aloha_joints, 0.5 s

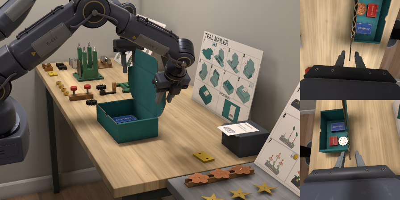R joints -2 56 -17 61 29 69 -109, 616 -150 151, 0 56 -83, 100 0 0, 31. L joints -8 52 -4 61 -9 69 -81, 616 150 181, 0 -14 -99, -100 0 0, 30. Torso joints 569. Base. Camera -15 -1427 640, 39 86 -33, 91 -41 0
[-0.135, 0.906, -0.075, 1.056, -0.162, 1.199, -1.420, 0.27, -0.041, 0.970, -0.291, 1.066, 0.513, 1.209, -1.909, 0.28, 0.569, 0.000, 0.000, 0.000]

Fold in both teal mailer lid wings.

[-0.134, 0.909, -0.073, 1.055, -0.164, 1.199, -1.427, 0.00, -0.040, 0.971, -0.290, 1.067, 0.513, 1.208, -1.910, 0.00, 0.569, 0.000, 0.000, 0.000]
